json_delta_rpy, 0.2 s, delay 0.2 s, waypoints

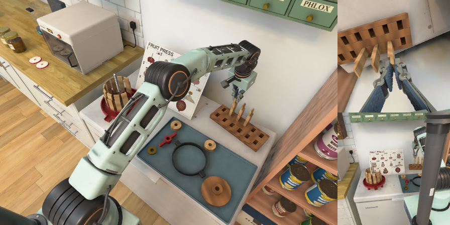R 747 -186 149, 24 -7 -97, 28 96 0, 6. Base. Camera 27 -236 815, 55 32 -77, 51 -86 1

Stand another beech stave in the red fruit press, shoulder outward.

{"arm": {"position": {"x": -10.8, "y": 10.6, "z": 23.7}, "rotation": {"roll": 0.0, "pitch": 0.5, "yaw": 0.2}, "grip": 0.00}, "base": {"forward": -0.2, "left": 0.5, "turn_left": 0.0}}
